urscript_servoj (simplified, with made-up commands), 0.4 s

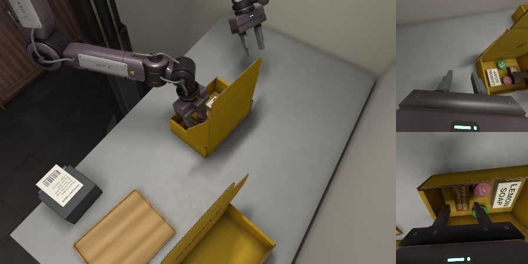R joints 2 10 -34 91 -4 -74 41, 450 -65 59, 26 0 -97, 2 100 1, 56. L joints -19 18 3 120 -37 -55 36, 459 216 185, 59 -14 -79, -23 -97 0, 44. Torso joints 939. Base. Camera 760 -434 834, -32 38 -87, 76 65 1
right: servoj([0.0357, 0.1758, -0.5924, 1.5820, -0.0732, -1.2944, 0.7081])
right: rq_move(124)
left: servoj([-0.3367, 0.3201, 0.0525, 2.0921, -0.6525, -0.9569, 0.6278])
left: rq_move(152)
set_torso([0.939])
set_base([0.000, 0.000, 0.0000])

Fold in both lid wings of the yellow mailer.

right: servoj([-0.0328, 0.2144, -0.5159, 1.8429, -0.1206, -1.3995, 0.6537])
right: rq_move(152)
left: servoj([-0.2874, 0.3189, -0.0742, 2.1189, -0.5656, -0.9558, 0.5590])
set_base([0.000, 0.000, 0.0003])
